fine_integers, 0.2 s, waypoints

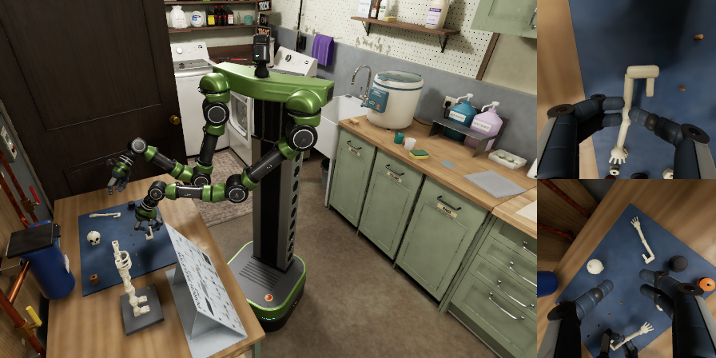R 489 -530 204, 34 -27 -90, -92 -31 -25, 35, tips 0 -27 145, 12 26 146, -12 26 146. L 491 -326 48, -4 -5 -100, 84 -54 -1, 4, tips 0 11 128, 12 -10 130, -12 -11 130. Base. Camera 1125 692 1069, -71 -43 -55, -52 85 2
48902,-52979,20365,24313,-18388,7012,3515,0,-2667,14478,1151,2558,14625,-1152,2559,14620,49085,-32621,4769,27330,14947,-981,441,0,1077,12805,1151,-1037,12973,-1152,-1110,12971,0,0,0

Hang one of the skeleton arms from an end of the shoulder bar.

48633,-49810,20439,24978,-16023,11807,3386,0,-2767,14478,1151,2658,14624,-1152,2659,14620,53353,-31175,9121,24022,17445,-4374,0,0,228,12283,1152,-403,12617,-1151,-413,12609,-1,-4,-1
